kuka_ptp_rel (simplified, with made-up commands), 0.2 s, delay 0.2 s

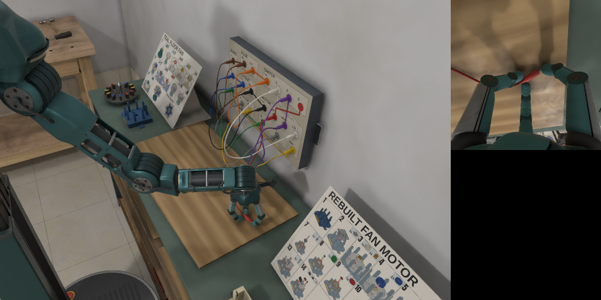R joints 32 37 61 39 -91 99, 549 -212 875, 1 -3 -100, -62 -78 1, 30, tips 0 -15 152, 35 20 153, -13 8 152. Torso joints 724. Base. Camera 121 -834 1766, 38 67 -63, 88 -48 2

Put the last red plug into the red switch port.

PTP_REL {A1 -0.02, A2 0.13, A3 -0.38, A4 -0.02, A5 0.18, A6 -0.12}
GRIP(6.9)
SET_thumb({thumb_x 0.0, thumb_y 1.9, thumb_z 0.0})
SET_middle({middle_x 6.6, middle_y -3.3, middle_z -1.3})
